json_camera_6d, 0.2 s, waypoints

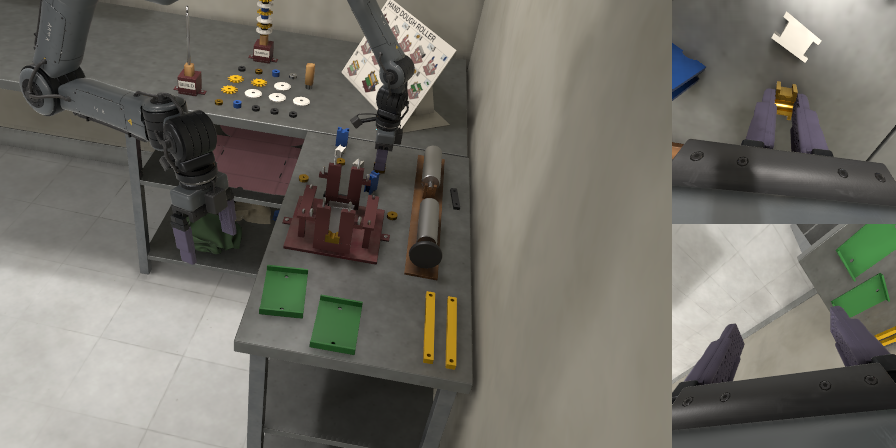R -227 31 1207, 4 83 55, 56 -48 68, 94. L 126 -173 1928, -11 77 63, 10 -62 78, 20. Base. Camera 1084, 10 -77 -62
{"right": {"position": [-0.227, 0.031, 1.207], "rotation": [-0.828, -0.278, 0.487, 0.559, -0.475, 0.679], "gripper": 0.094}, "left": {"position": [0.126, -0.173, 1.928], "rotation": [-0.989, -0.147, 0.010, 0.100, -0.618, 0.780], "gripper": 0.020}, "base": [0.000, 0.000, 0.000]}

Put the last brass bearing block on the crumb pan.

{"right": {"position": [-0.227, 0.031, 1.207], "rotation": [-0.828, -0.278, 0.487, 0.559, -0.475, 0.680], "gripper": 0.094}, "left": {"position": [0.127, -0.182, 1.918], "rotation": [-0.989, -0.147, 0.011, 0.100, -0.618, 0.780], "gripper": 0.000}, "base": [0.000, 0.000, 0.000]}
